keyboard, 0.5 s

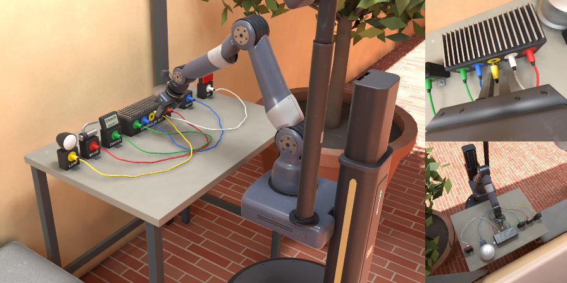R -197 812 1786, -46 83 33, 58 0 81, 13. Base. Camera 886, 0 46 89, 100 -1 0

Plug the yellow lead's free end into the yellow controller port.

> a8 f21 w6 l1 x13
